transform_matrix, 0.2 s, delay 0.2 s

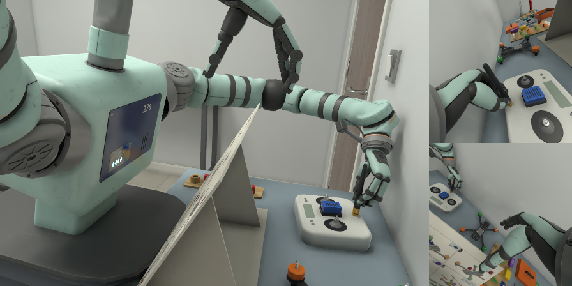R 358 -113 357, -8 0 -100, 100 0 -8, 81, tips 13 -10 103, 18 89 104, 3 90 105. L 572 183 76, -34 -17 -93, -43 90 0, 7, tips 13 -29 104, 20 -50 105, 5 -49 105. Base. Camera 428 -504 402, -25 91 -32, 96 28 4
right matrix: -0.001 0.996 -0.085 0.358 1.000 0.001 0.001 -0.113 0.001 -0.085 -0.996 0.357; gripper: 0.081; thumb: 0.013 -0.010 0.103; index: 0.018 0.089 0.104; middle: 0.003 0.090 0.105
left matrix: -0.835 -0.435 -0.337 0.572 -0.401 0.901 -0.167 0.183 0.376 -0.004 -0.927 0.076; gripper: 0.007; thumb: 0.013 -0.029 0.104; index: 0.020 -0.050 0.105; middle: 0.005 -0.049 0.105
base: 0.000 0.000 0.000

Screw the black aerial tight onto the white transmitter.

right matrix: -0.001 0.996 -0.084 0.357 1.000 0.001 0.002 -0.112 0.002 -0.084 -0.996 0.357
left matrix: -0.767 -0.561 -0.312 0.570 -0.520 0.828 -0.210 0.183 0.376 0.001 -0.926 0.076; gripper: 0.014; thumb: 0.013 -0.026 0.104; index: 0.020 -0.054 0.105; middle: 0.005 -0.053 0.105
